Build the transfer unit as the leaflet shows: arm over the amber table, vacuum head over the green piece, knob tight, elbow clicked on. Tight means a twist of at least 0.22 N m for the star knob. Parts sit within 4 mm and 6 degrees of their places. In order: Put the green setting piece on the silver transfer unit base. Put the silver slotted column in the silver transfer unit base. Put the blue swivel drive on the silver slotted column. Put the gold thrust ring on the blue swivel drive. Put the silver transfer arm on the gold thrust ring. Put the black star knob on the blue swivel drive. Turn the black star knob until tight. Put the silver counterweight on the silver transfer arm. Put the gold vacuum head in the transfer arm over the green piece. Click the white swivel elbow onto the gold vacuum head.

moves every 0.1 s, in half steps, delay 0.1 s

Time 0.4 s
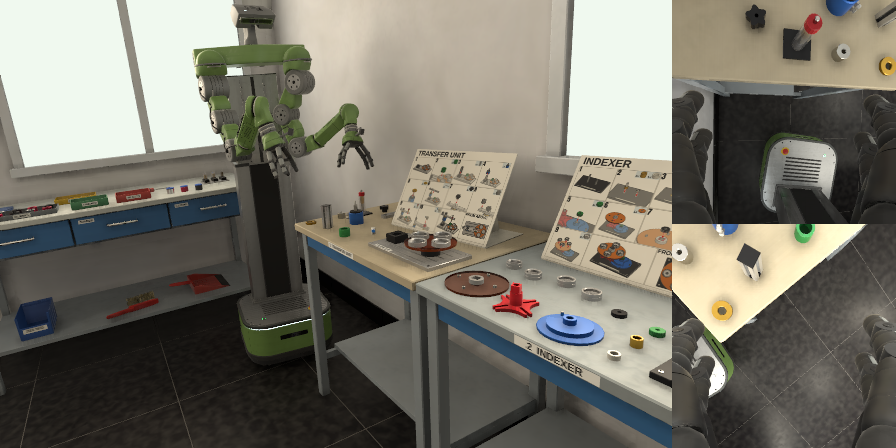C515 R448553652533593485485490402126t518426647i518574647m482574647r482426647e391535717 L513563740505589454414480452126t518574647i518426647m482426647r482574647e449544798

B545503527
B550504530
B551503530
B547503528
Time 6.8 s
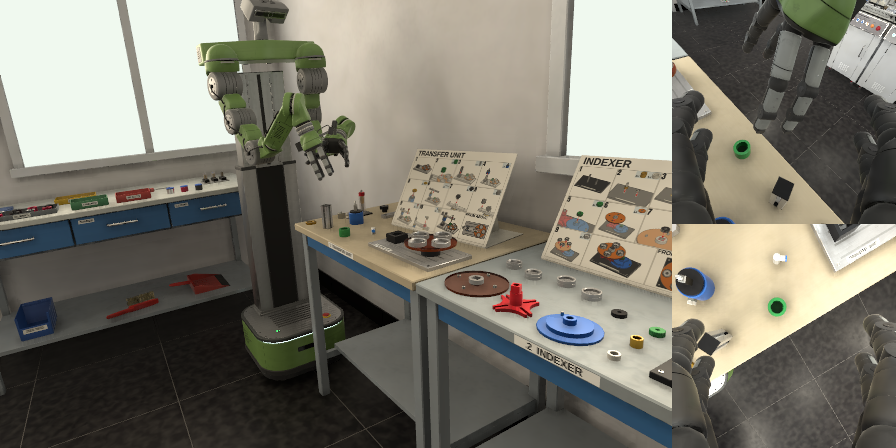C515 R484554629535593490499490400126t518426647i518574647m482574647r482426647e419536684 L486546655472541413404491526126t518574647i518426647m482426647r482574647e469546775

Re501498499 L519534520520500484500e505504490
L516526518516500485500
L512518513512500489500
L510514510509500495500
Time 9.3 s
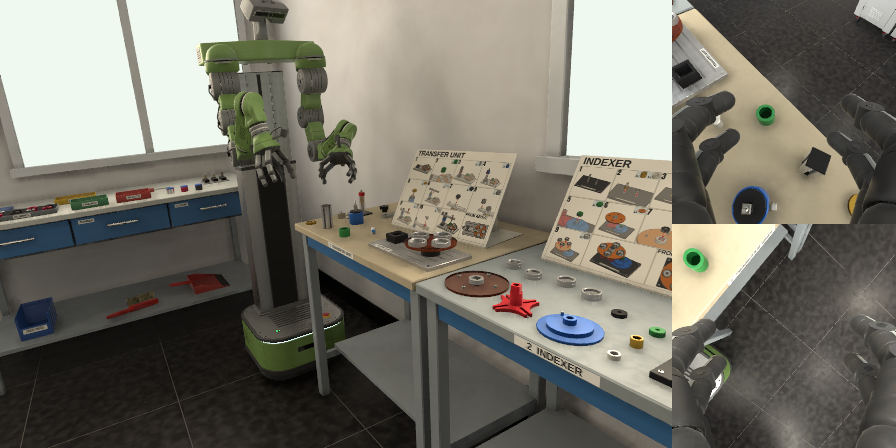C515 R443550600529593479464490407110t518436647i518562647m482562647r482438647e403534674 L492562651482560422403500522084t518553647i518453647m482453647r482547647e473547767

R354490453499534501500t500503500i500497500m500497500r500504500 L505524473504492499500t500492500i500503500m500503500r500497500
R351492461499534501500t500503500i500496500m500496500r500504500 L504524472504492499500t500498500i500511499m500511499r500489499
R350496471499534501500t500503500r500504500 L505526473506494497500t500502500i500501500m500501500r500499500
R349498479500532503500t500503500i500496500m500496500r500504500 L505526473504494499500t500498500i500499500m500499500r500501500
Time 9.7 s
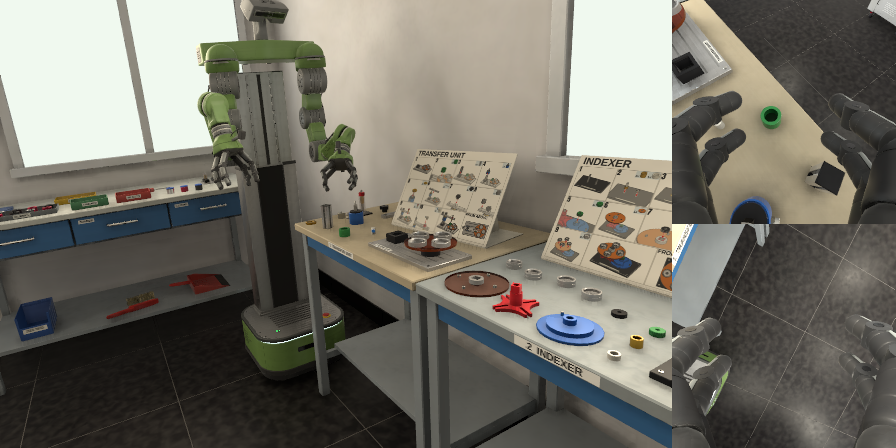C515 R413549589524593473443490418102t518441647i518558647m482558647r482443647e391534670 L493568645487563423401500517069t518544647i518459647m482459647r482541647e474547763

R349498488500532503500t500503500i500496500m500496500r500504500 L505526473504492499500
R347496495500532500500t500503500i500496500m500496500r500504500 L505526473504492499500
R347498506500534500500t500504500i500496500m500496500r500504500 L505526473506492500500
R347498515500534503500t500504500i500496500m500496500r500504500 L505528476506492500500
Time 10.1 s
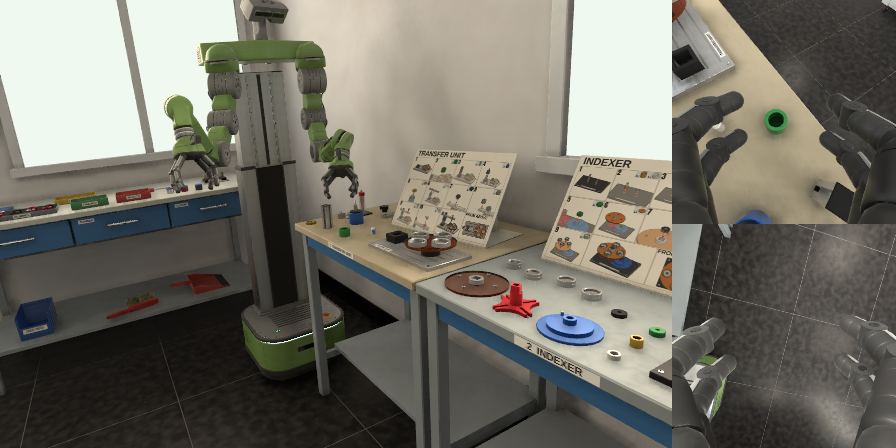C515 R382549586517593468426491433093t518444647i518553647m482553647r482447647e378533670 L494574639491566425401500512068t518543647i518459647m482459647r482541647e476547758

R349498523500532503500t500504500i500496500m500496500r500504500 L505528476504494499500
R350496533500532503500t500503500i500496500m500496500r500504500 L505528479504494499500
R353498542500532500500t500503500i500496500m500496500r500504500 L505528482504494499500
R355498550500534500500t500503500i500496500m500496500r500504500 L505528485504494499500
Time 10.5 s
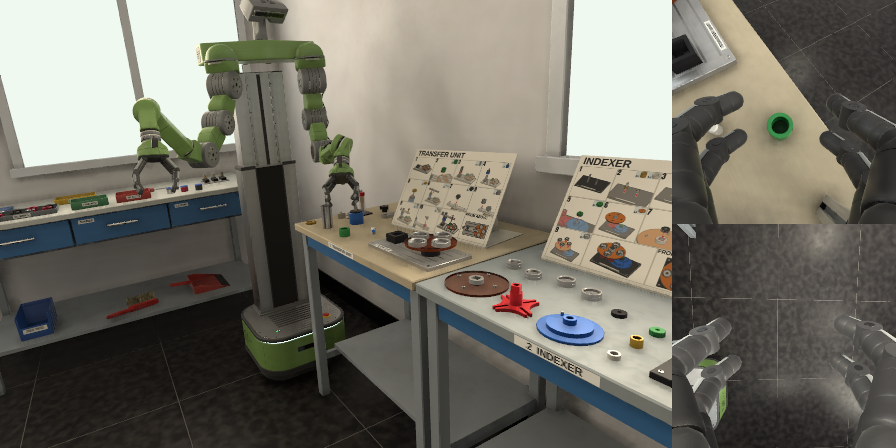C515 R350549591509593465413491452084t518449647i518549647m482549647r482452647e366533673 L495580633494569427400500508068t518542647i518458647m482458647r482542647e477547752

R359498558500534503500t500504500i500496500m500496500r500504500 L503526489503494500500
R365498563500532503500t500504500i500496500m500496500r500504500 L503524492503494500500
R380498565501528501500t500504500i500495500m500495500r500505500 L503518494
R399498562501524501500t500503500i500495500m500495500r500505500 L501518499
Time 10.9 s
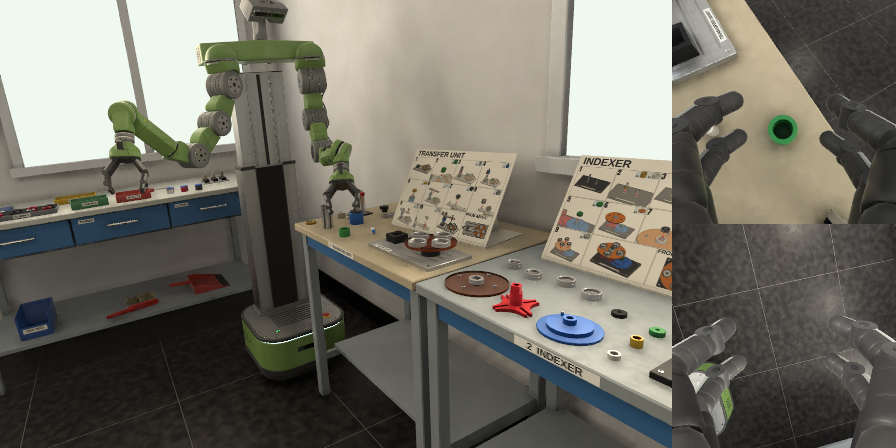C515 R321549602501593464404490473075t518453647i518544647m482544647r482457647e355533678 L496586630497570429400500504068t518542647i518458647m482458647r482542647e477546749

R428496549500518503500t500503500i500495500m500495500r500505500 L501514501
R452498534500514503500t500504500i500495500m500495500r500505500 L501510501
R477498519t500504500i500495500m500495500r500505500 L503504503
Rt500505500i500495500m500495500r500505500
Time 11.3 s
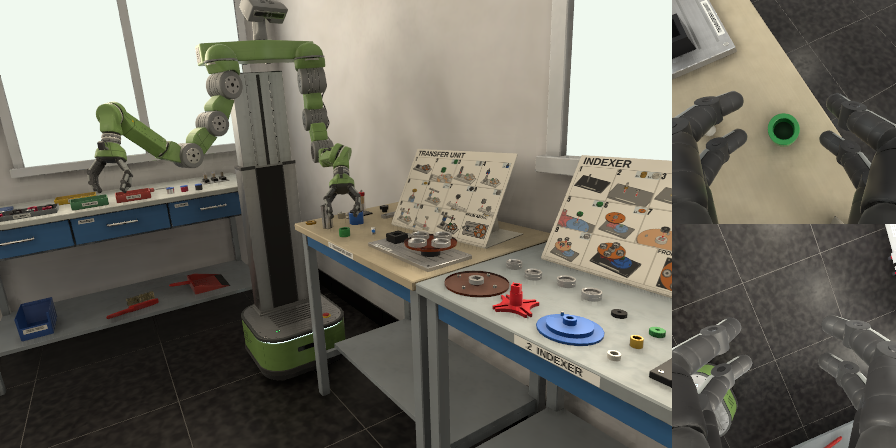C515 R304549612495593464401490487065t518458647i518539647m482539647r482462647e349533683 L496589629498571429400500503068t518542647i518458647m482458647r482542647e477547748

R500498503500500500500t500505500i500495500m500495500r500505500 L500500503
Rt500505500i500495500m500495500r500505500
Rt500505500i500494500m500494500r500506500
R503496503t500505500i500494500m500494500r500506500
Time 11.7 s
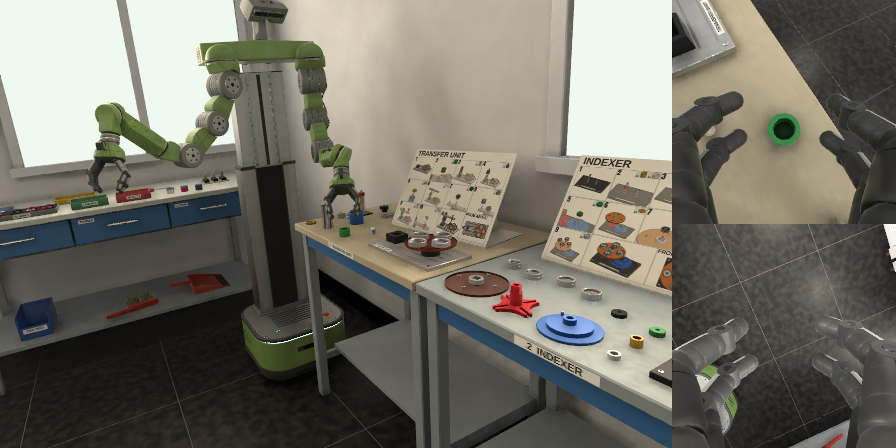C515 R303549613495593464401490488052t518464647i518532647m482532647r482469647e348533683 L496589629498571429400500503068t518542647i518458647m482458647r482542647e477547749

Rt500505500i500494500m500494500r500506500
Rt500506500i500494500m500494500r500506500 L503498503
Rt500506500i500494500m500494500r500506500 L504498504
Rt500506500i500494500m500494500r500506500
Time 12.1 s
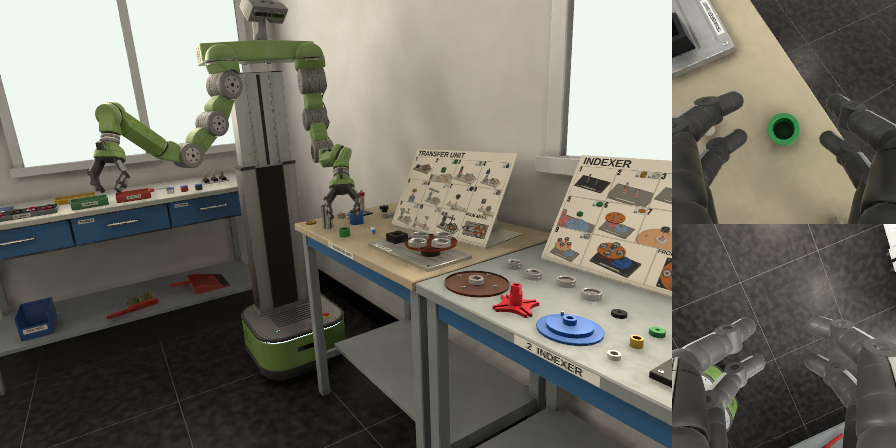C515 R303549613495593464401490488040t518470647i518526647m482526647r482475647e348533683 L496589629498571429400500503068t518542647i518458647m482458647r482542647e477547749

Rt500506500i500494500m500494500r500506500
Rt500506500i500494500m500494500r500506500
Rt500506500i500494500m500494500r500506500
Rt500506500i500494500m500494500r500506500
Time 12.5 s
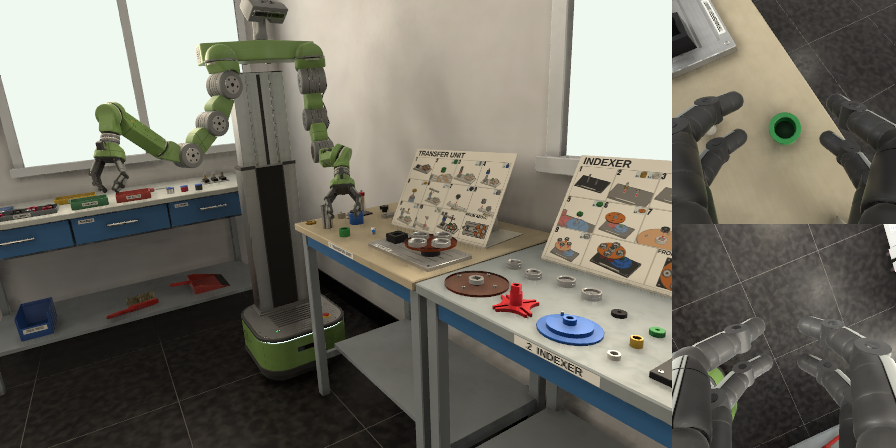C515 R303549613495593464401490488023t518479647i518518647m482518647r482483647e348533683 L496589630498571429400500503068t518542647i518458647m482458647r482542647e477547749

Rt500506500i500494500m500494500r500506500
Rt500506500i500495500m500495500
Rt500506500
Rt500504499i500494498m500494498r500506498
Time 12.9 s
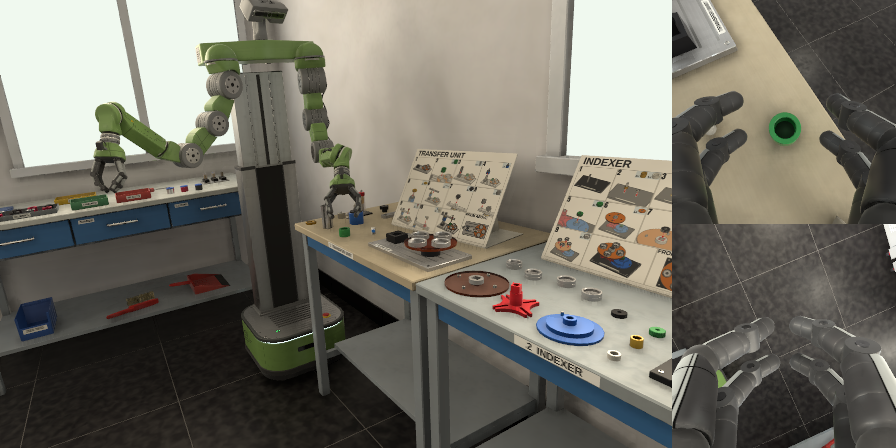C515 R303549613495593464401490488010t518486647i518512647m482512647r482489647e348533683 L496589630498571429400500503068t518542647i518458647m482458647r482542647e477547749

Rt500501499i500498499m500498499r500501499 L500506497
Rt500501500i500501500m500501500 L498522483
Ri500502501m500502501r500498501 L498538474
L499548479
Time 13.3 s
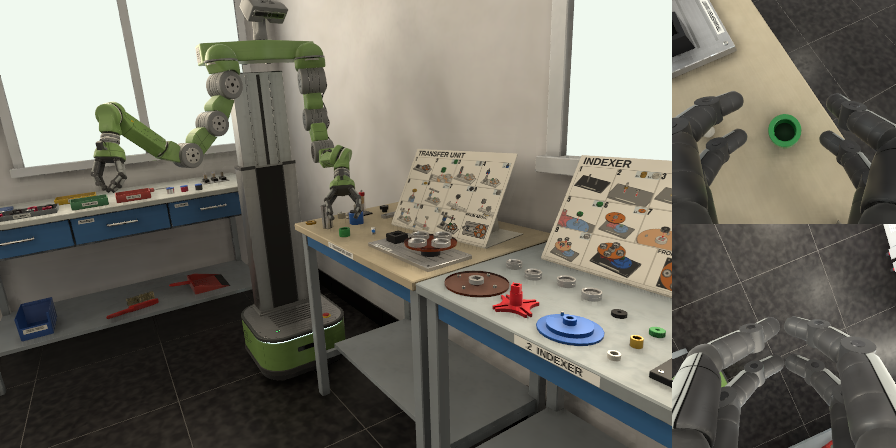C515 R303549613495593464401490488004t518490646i518509646m482509646r482491646e348533683 L496592627498571429400500503068t518542647i518458647m482458647r482542647e478546745

L499548490
L499536499
L500522503
hold
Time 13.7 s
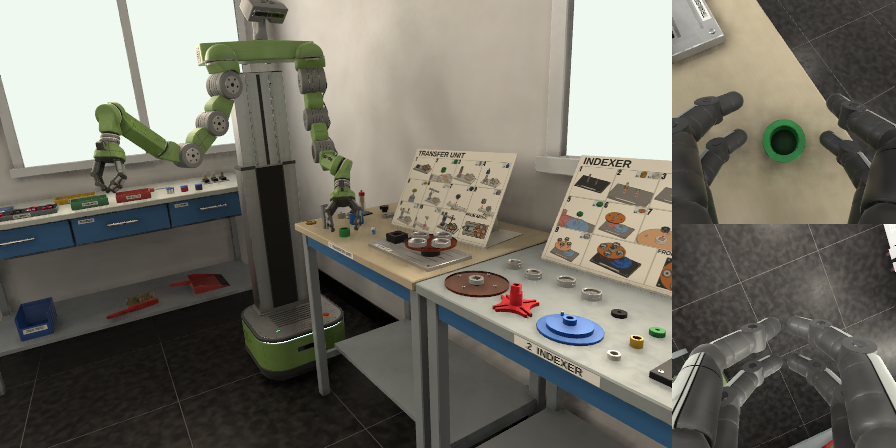C515 R303549612495593464401490488004t518490647i518510647m482510647r482490647e348533683 L496601625498571429400500503068t518542647i518458647m482458647r482542647e478546743

hold
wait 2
Lt500496500i500504500m500504500r500496500
Lt500490500i500510500m500510500r500490500
Lt500488500i500512500m500512500r500488500
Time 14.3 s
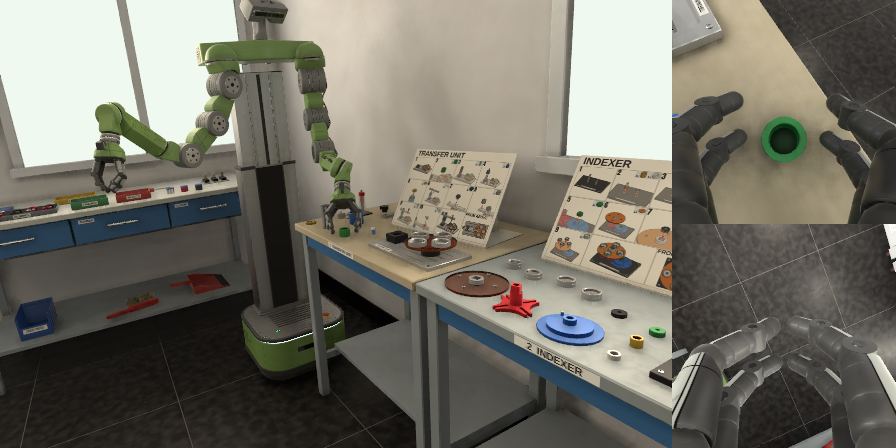C515 R303549613495593464401490488004t518490647i518510647m482510647r482490647e348533683 L496602625498571429400500503067t518542647i518459647m482459647r482541647e478546743

Lt500488500i500512500m500512500r500488500
Lt500497499i500503499m500503499r500497499
Lt500490497i500514496m500514496r500486496
Lt500495500i500504500m500504500r500496500
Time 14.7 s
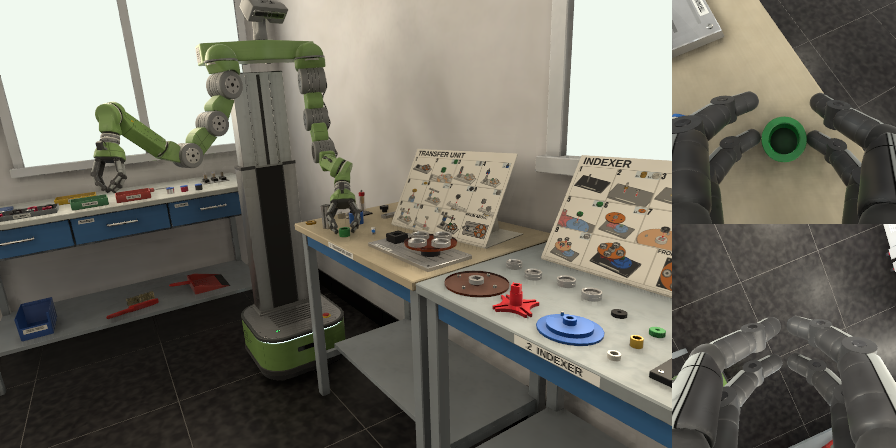C515 R303549613495593464401490488004t518490647i518510647m482510647r482490647e348533683 L496602625498571429400500503041t518528647i518471647m482471647r482529647e478546743

Li500503501m500498501r500502501
Lt500498500i500504500m500508499r500492499
Lt500489495i500518493m500521493r500479493
Lt500485493i500523490m500526490r500474490
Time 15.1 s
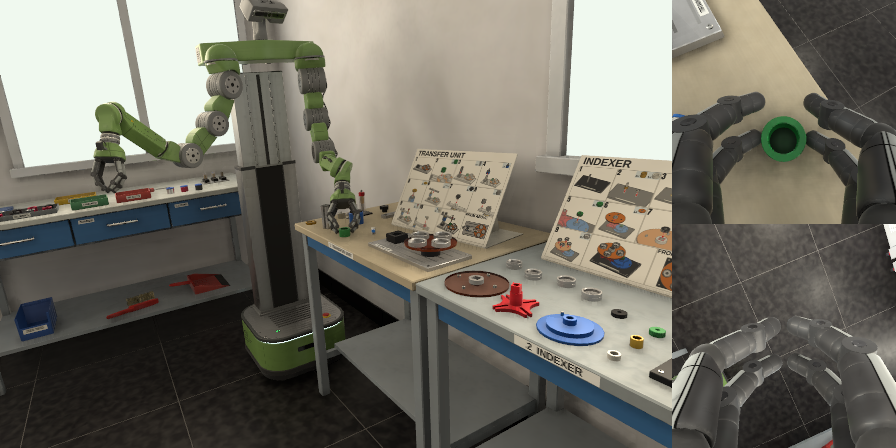C515 R303549613495593464401490488004t518490647i518510647m482510647r482490647e348533683 L496602625498571429400500503030t518523646i518477646m482473646r482527646e478546743

L501494501t500492497i500512495m500521493r500479493
L501484501t500510505i500485506m500502501r500498501
L500470503i500481508m500503501
L500456503r500497501
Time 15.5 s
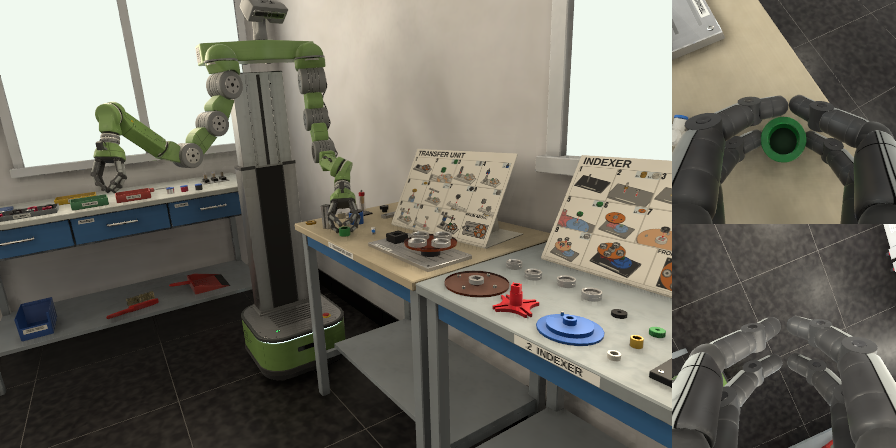C515 R303549613495593464401490488004t518490647i518510647m482510647r482490647e348533683 L496601625498571429400500503006t518514643i518492641m482474646r482525646e478546743

L500442503m500505500r500495500
L501444501
L501466501m500506499r500494499
L500490503m500507498r500493498
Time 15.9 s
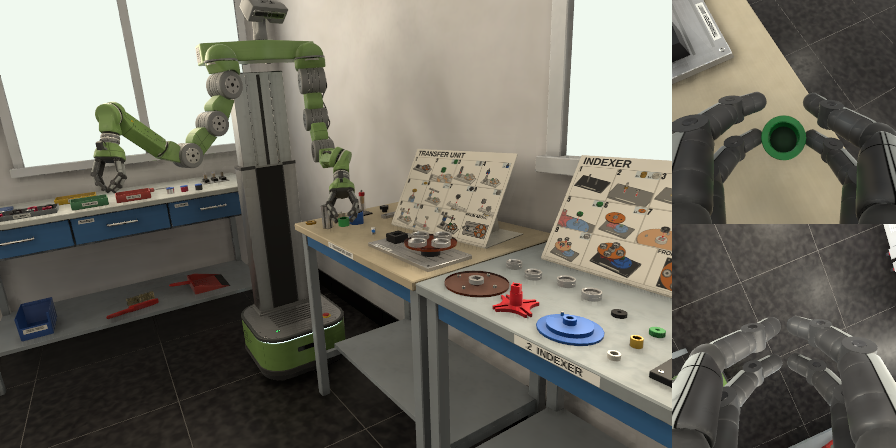C515 R303549613495593464401490488004t518490647i518510647m482510647r482490647e348533683 L496590625498570429400500503030t518523647i518477646m482474648r482526648e478545744

hold
Lm500508498r500492498
Lr500492498
L501490501m500509497r500491497
L501470501
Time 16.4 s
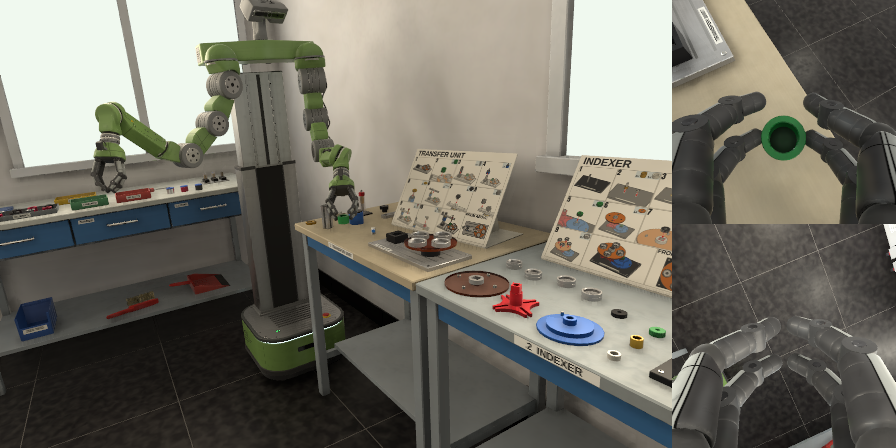C515 R303549613495593464401490488004t518490647i518510647m482510647r482490647e348533683 L496589625498571429400500503030t518523647i518477646m482474648r482526648e478545744

L500446503m500510497r500490497
L500430503
L500422503m500511497
L501422501r500489497
